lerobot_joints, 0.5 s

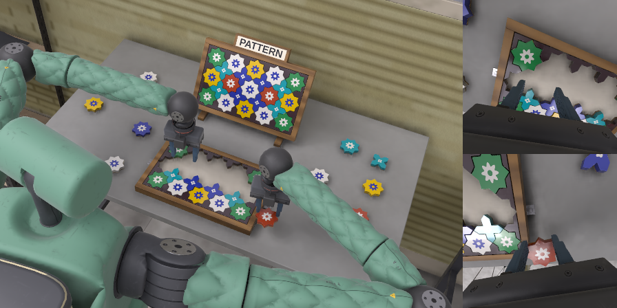R joints 54 83 -59 140 -97 91 -126, 479 -384 68, 0 0 -100, 4 -100 0, 46. L joints 89 23 -94 115 -93 87 -87, 603 -87 66, 0 0 -100, 0 -100 0, 59. Torso joints 574. Base. Camera -447 -474 1384, 63 14 -76, 27 -96 4
{"right_j1.pos": 54.4, "right_j2.pos": 82.6, "right_j3.pos": -58.9, "right_j4.pos": 140.2, "right_j5.pos": -96.7, "right_j6.pos": 90.7, "right_j7.pos": -125.6, "right_grip.pos": 42, "left_j1.pos": 88.6, "left_j2.pos": 22.6, "left_j3.pos": -93.6, "left_j4.pos": 115.5, "left_j5.pos": -93.4, "left_j6.pos": 86.7, "left_j7.pos": -86.9, "left_grip.pos": 53, "t1.pos": 573.7, "forward.pos": 0.0, "left.pos": 0.0, "turn_left.pos": 0.0}

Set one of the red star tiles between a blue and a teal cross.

{"right_j1.pos": 59.2, "right_j2.pos": 69.1, "right_j3.pos": -61.6, "right_j4.pos": 138.2, "right_j5.pos": -98.1, "right_j6.pos": 97.5, "right_j7.pos": -113.2, "right_grip.pos": 33, "left_j1.pos": 88.8, "left_j2.pos": 31.5, "left_j3.pos": -93.3, "left_j4.pos": 111.5, "left_j5.pos": -93.0, "left_j6.pos": 86.3, "left_j7.pos": -85.9, "left_grip.pos": 53, "t1.pos": 574.0, "forward.pos": 0.0, "left.pos": -0.1, "turn_left.pos": 0.0}
